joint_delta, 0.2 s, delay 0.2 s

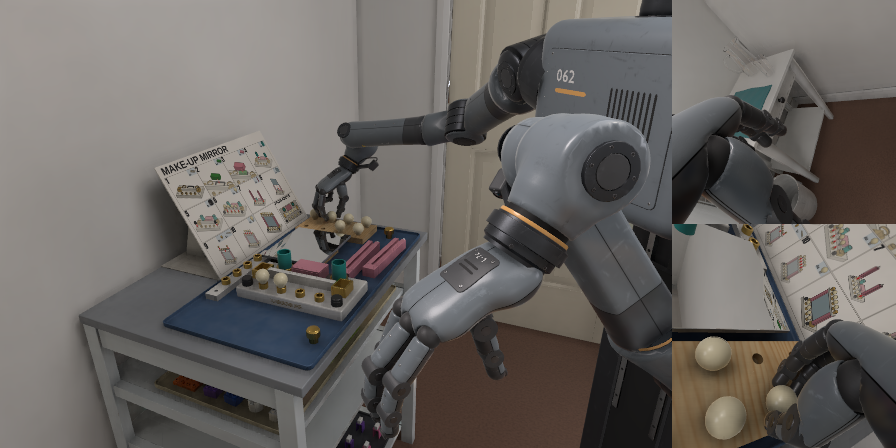R joints -15 59 29 53 92 -62 -65, 288 -762 825, 0 0 -100, 100 5 0, 21, tips 16 30 123, 25 67 124, 6 67 124, -13 40 64. L joints 5 0 -12 140 -7 -109 9, 453 203 1042, 0 0 -100, -100 0 0, 96, tips 17 13 122, 29 -106 123, 6 -107 125, -18 -107 121. Torso joints 711. Camera 627 522 1346, -24 -89 -38, -96 28 -4

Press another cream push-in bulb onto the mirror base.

R479503511530501497519484t505537482i498479493m500480491r500500496 L500500500501500500500500
